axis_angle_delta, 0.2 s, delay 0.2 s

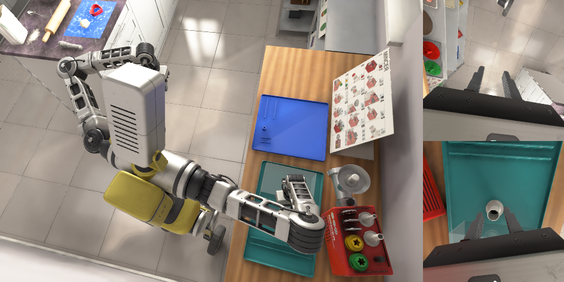R 171 -477 923, -23 -12 -97, -47 88 0, 45. L 389 204 1125, 0 0 -100, -27 96 0, 40. Base. Camera -113 -379 2076, 34 25 -90, 43 -90 -9

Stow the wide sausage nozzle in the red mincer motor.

right position: -0.2 -0.2 -1.8; rotation: -0.66 -0.75 0.09 0.1
left position: 0.0 0.0 0.0
base: 0.0 0.0 0.0
